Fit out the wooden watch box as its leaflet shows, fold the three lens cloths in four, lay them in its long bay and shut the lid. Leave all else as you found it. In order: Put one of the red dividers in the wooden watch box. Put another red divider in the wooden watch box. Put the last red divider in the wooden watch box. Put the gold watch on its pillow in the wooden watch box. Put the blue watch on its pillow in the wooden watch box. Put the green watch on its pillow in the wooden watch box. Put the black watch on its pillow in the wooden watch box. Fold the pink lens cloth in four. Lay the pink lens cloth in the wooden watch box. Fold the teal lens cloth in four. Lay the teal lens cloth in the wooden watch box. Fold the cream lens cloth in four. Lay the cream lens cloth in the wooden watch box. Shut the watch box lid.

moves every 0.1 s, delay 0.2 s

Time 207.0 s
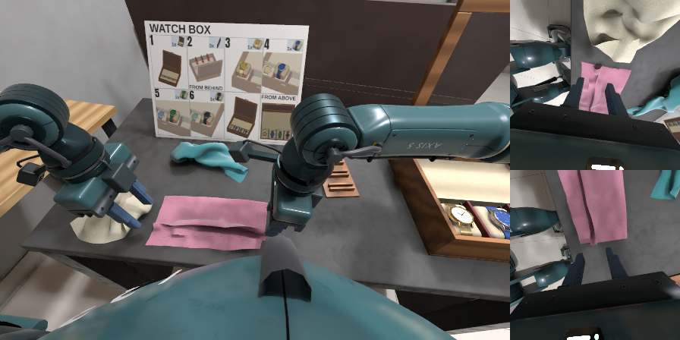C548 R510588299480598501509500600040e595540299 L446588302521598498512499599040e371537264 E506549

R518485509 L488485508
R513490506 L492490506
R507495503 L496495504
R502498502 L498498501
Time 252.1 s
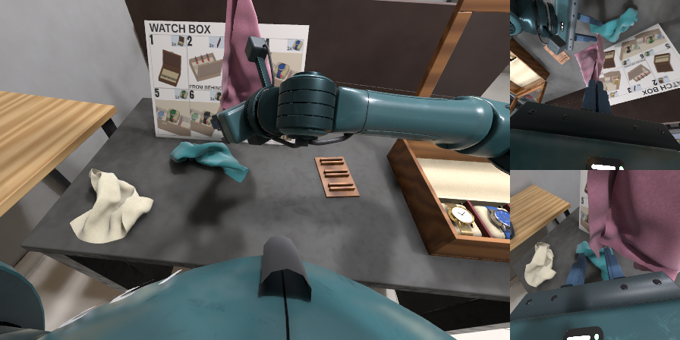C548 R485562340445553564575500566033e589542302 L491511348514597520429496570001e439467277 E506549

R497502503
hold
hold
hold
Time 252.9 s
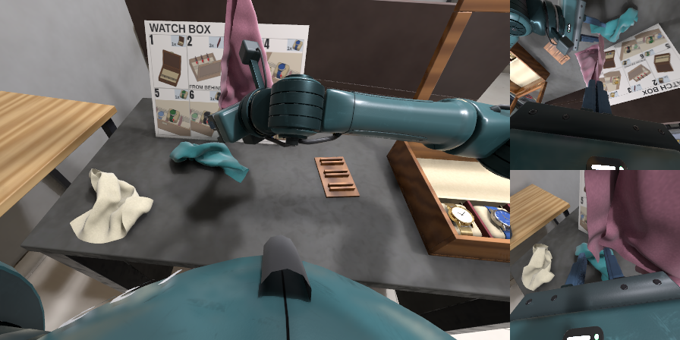C548 R483564342445553564575500566027e587543303 L491511348514597520429496570001e439467277 E506549

hold
hold
hold
hold
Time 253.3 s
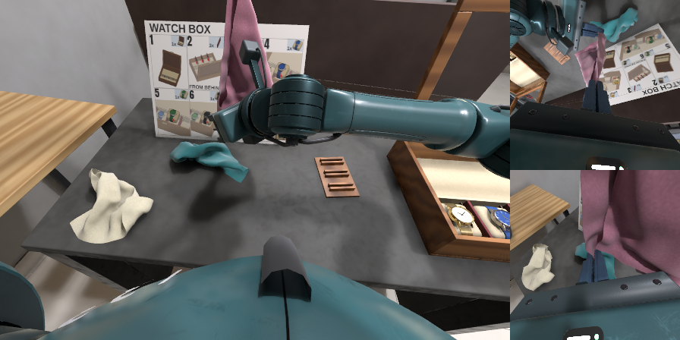C548 R483564342445553564575500566001e587543303 L491511348514597520429496570001e439467277 E506549

hold
hold
hold
hold
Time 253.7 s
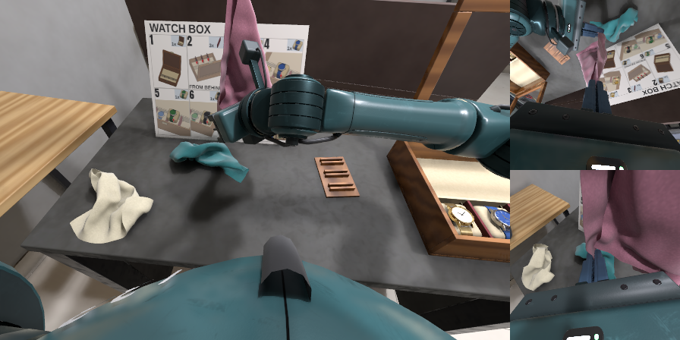C548 R483564342445553564575500566001e587543303 L491511348514597520429496570001e439467277 E506549

hold
hold
hold
hold
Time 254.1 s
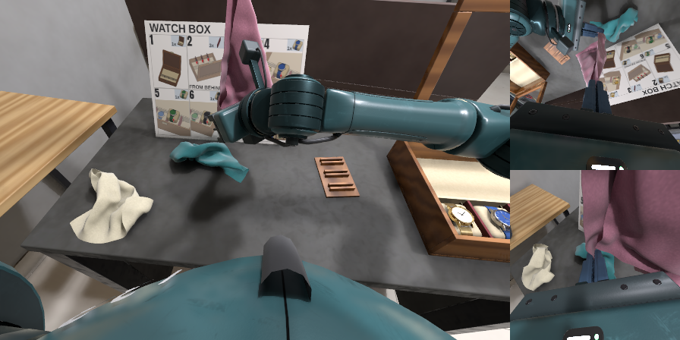C548 R483564342445553564575500566001e587543303 L491511348514597520429496570001e439467277 E506549

hold
hold
R502498496 L498500501499500499500
R505496492498499499500 L495500502498500499500
R508494488497499497500e508488498 L492500502497500498500
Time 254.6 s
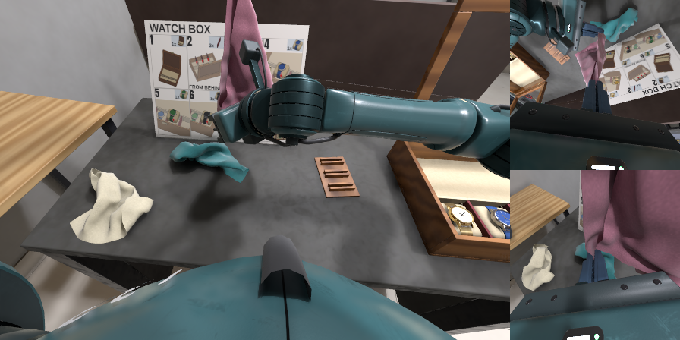C548 R483564342445553564575500566001e587543303 L491511348514597520429496570001e439467277 E506549

R510493485496499496500e508484498 L491501503496501498500
R511493483496499496500 L490501503496501498500
R511492484496498496500 L490501503496500498500e488509510
R511491484495498496500 L490500502496500498500e486508511
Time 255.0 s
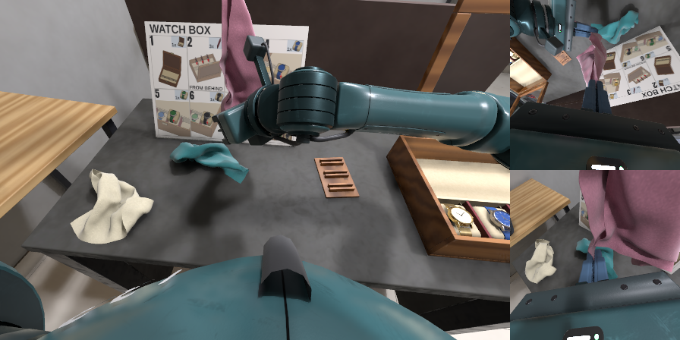C548 R486562337446557561575500567001e590540302 L488511349516597516429501571001e437468279 E506549

R510492484495498496500 L489501502496500498500e488507509
R510491485495498496500 L490502501496501498500e491507508
R511489486495498495500 L490503501496501499500e492507507
R511488486495498494500 L489504500496500500500e493506506
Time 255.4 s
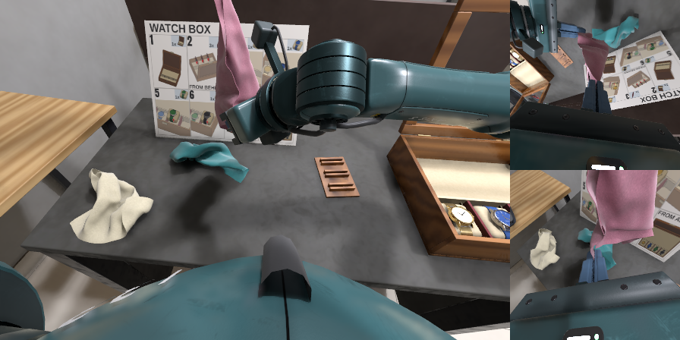C548 R491558330448564556573500569001e593534300 L483512349520598510430507571001e432471283 E506549

R511488486494498495500 L490504500496500500500e495504505
R510488486494498495500 L490504499496500500500
R510488487495498494500 L490505499496500500500
R509487488494498494500 L491507498496500500500
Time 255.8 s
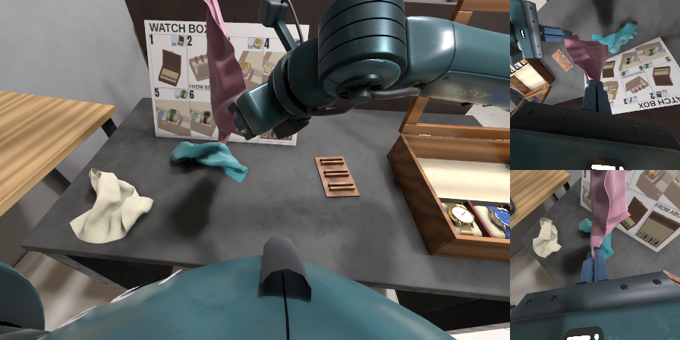C548 R495553324451572549571500571001e595528299 L479513349521598504430512571001e429474285 E506549

R509485489494498494500 L492507497496500500500
R509485490494497494500 L492507497497501501500
R509485490494497493500 L491508496497501501500
R509484490494498493500 L492509496497500501500
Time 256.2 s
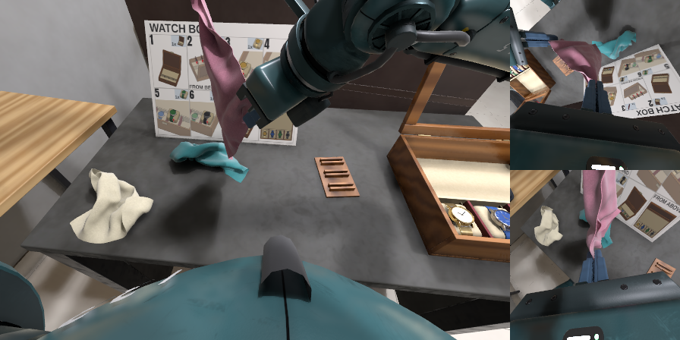C548 R499547319456580542569500573001e596522297 L475516349521598498430516570001e426475286 E506549

R508483490494498493500 L492509496497500501500
R507483490494498493500 L493509495497500501500
R506483491493498493500 L494510494497500501500
R506482492493499492500 L495510493
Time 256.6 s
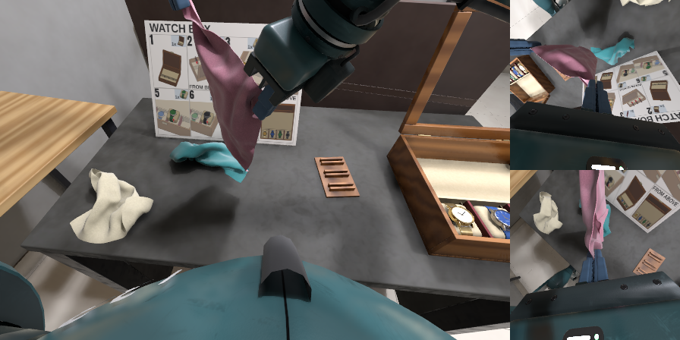C548 R503540314463587533566500575001e594516297 L472519347519598494431518570001e424476286 E506549

R505482493494499492500 L495510493498500501500
R504483493494498493500 L495509493498500501500
R504485494495498494500 L497508494498500501500
R504488496496499495500 L498506495
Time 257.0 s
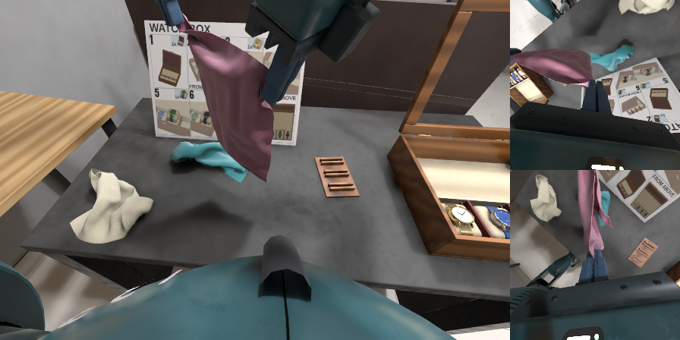C548 R506532311473593524564500577001e590509297 L469524344518598490431520569001e421476285 E506549

R502492497497500496500 L498505496499500500500
R501496498 L498503498499500500500
hold
hold
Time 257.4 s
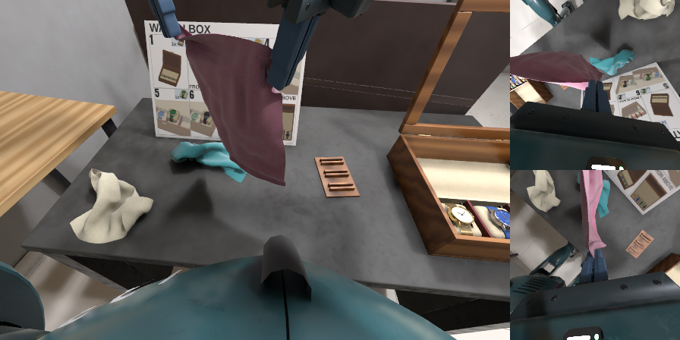C548 R507527309479596517563500578001e587505296 L468526342517598489431520569001e419477285 E506549

hold
hold
hold
hold
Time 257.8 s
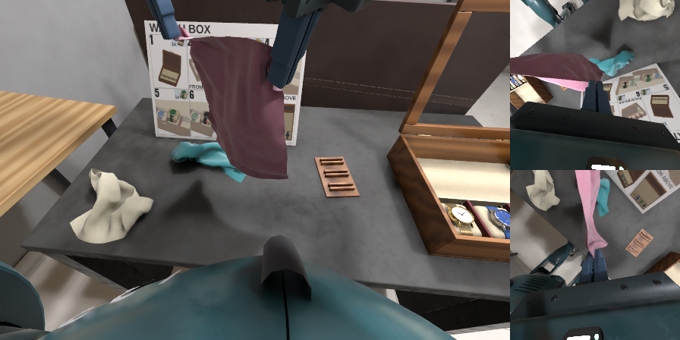C548 R507527308480597517563500578001e586504296 L468527342517598488431521569001e419477285 E506549

hold
hold
hold
hold
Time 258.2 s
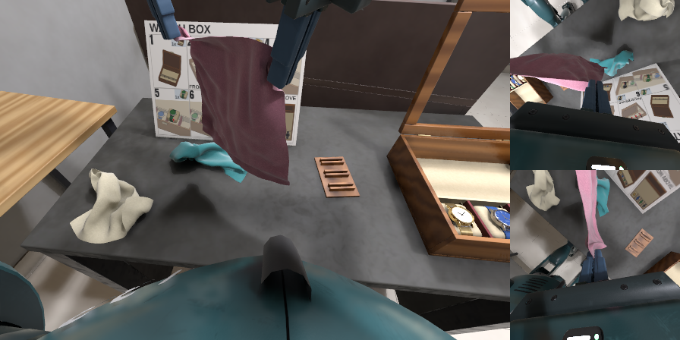C548 R507527308480596517563500578001e586504296 L468527342517598488431521569001e419477285 E506549

hold
hold
hold
hold
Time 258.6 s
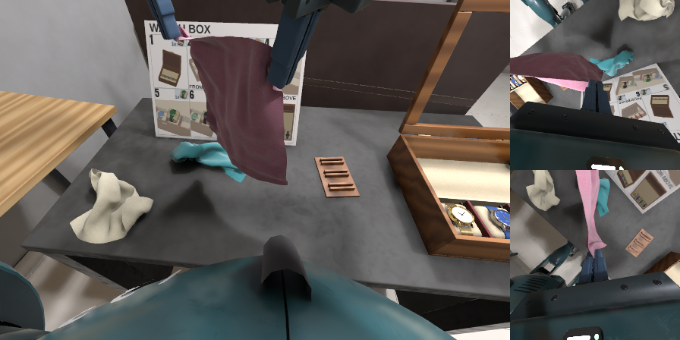C548 R507527308480596517563500578001e586504296 L468527342517598488431521569001e419477285 E506549

hold
hold
hold
R499497501500497500500 L500502498501502497500
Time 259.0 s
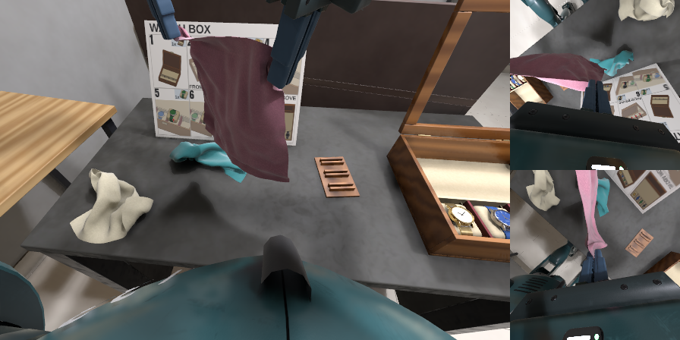C548 R507527308480596517563500578001e586504296 L468527342517598488431521569001e419477285 E506549

R498495501500495500500 L500505495502504494500e483507498
R496492501500493499500e496494499 L499508492503506491500e473512498
R496490501500492499500e496490497 L499509491503508489500e469514496
R496489502500492499500e496490497 L498509490504509488500
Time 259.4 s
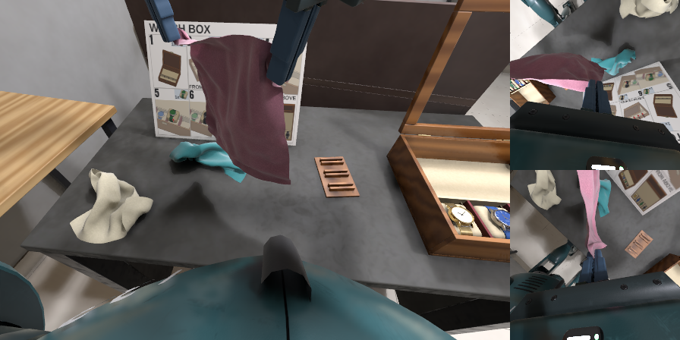C548 R507526309479596516560500580001e586504296 L468528341521597489434522571001e416478284 E506549

R496490502500491500500e495491497 L499510489504509488500
R495490502499491500500 L499509489504508488500
R496489501500491499500 L499510490504508488500
R496490501500492499500 L499510490505508489500
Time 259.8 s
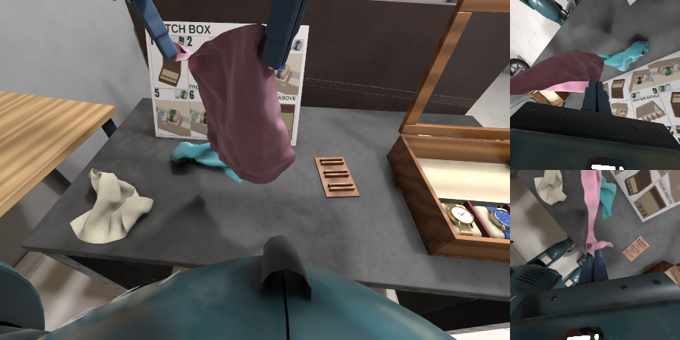C548 R505521309479597513550499587001e584500295 L468532336535593491447528580001e403484281 E506549

R495491502500492500500e494493498 L500511490505508489500
R494493503500492500500e495491497 L502511490507508489500e476524494
R494493503500492500500e494492497 L503513491508507489500e476528495
R494494503500493500500e493495500 L504513491509506490500e479526493
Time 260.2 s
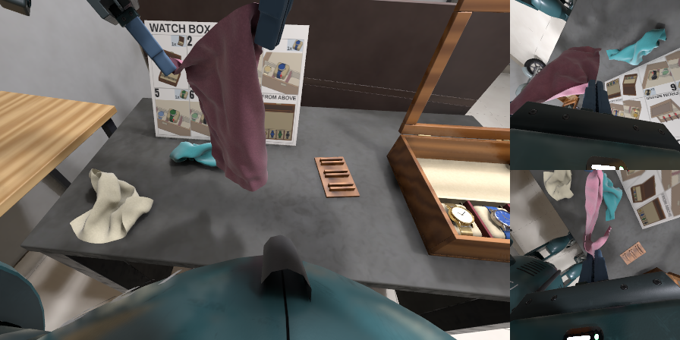C548 R503517310478597510539499592001e581498295 L467536332550587493462529588001e393492278 E506549

R494495503500493500500 L504513491509506490500
R494495502500493500500 L504513491509506490500
R493495502500493500500 L504513492509506489500
R493495502499493500500 L504513492509506489500
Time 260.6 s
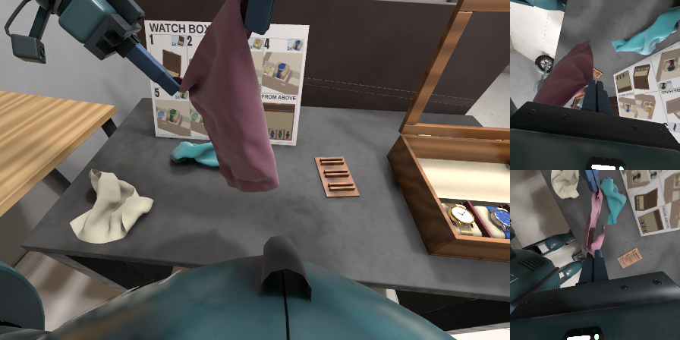C548 R501514311477597508529499596001e578496295 L469542328562579499474522594001e383503275 E506549

R494495502499492500500e493494498 L504513491509506490500
R494495503500492500500e494492496 L504513491509506491500
R494494502501494500500e494493497 L504512491509506491514e489525492
R495495502500495500500e494496499 L503510493507505492506e491522493
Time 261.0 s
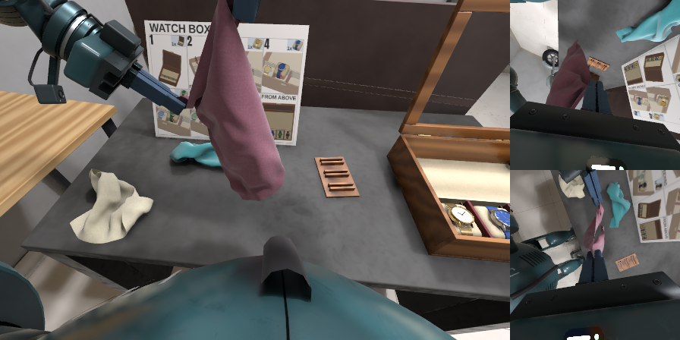C548 R498512312476597504518500598001e575495295 L471548324573568503486511598001e377513271 E506549

R496497502500496500500 L502509494505503494513
R497499501500497500500 L501506496503502496500
R498499500 L500505497502501498519
R498500501 L497503499
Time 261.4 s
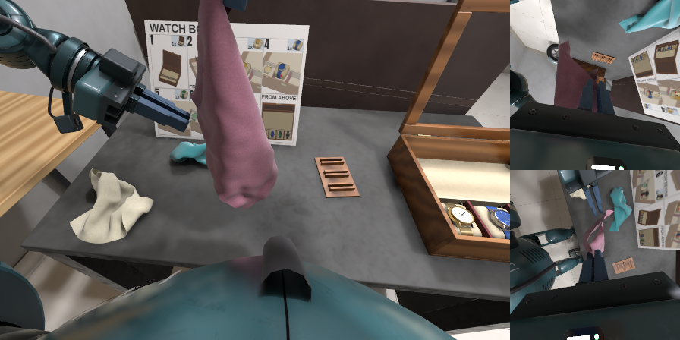C548 R496510313476597503510500599001e572493294 L473552321581559505493502600012e373521268 E506549

L494502500500500500506
R498501500 L490500500
R498501500 L487499500500500500505
R497501500 L486498501
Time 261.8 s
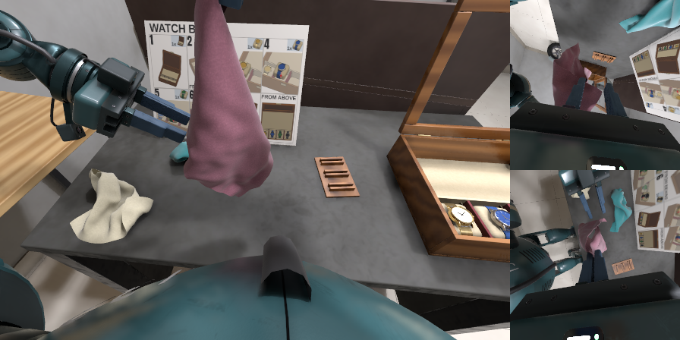C548 R495510313476597503509499600001e571493294 L471554321582557505494500600036e372523266 E506549

R497501500 L486498501500500500503
R498501500 L486498501
R498501500 L488499501
L491499501
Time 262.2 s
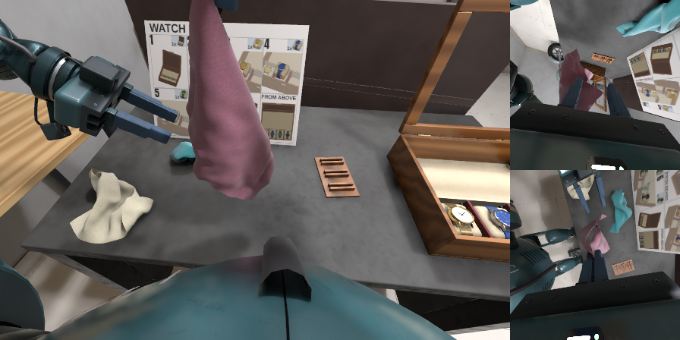C548 R494511313476597503509499600001e570493295 L466553321582557505494500600044e371526262 E506549

R499501501 L493499500
L496499500
L499500500500500501505
hold
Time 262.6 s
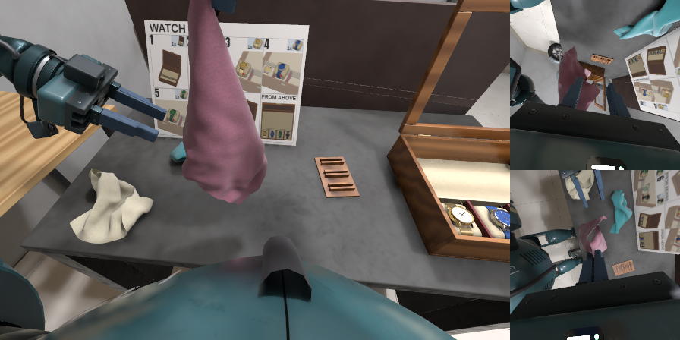C548 R493511313476597503509499600001e570493295 L461552321582557505494500600044e370528260 E506549

hold
L500500500500500500497
hold
hold
